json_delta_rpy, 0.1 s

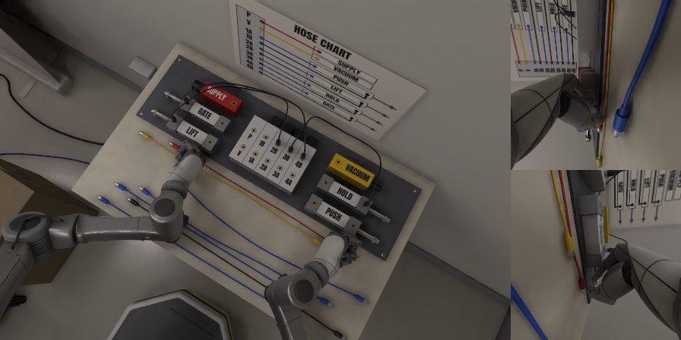R 686 -309 35, 32 -68 -66, 94 30 14, 5, tips 16 35 134, 17 66 135, 7 47 80, -11 44 71. L 690 232 15, 37 69 -62, -92 36 -15, 0, tips 17 -40 134, 17 -63 136, 7 -47 80, -11 -43 71. Base. Camera 529 -104 1087, 20 12 -97, 51 -86 0

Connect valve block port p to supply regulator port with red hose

{"left": {"grip": 0.12, "thumb": {"thumb_x": -0.1, "thumb_y": 1.5, "thumb_z": -0.1}}}
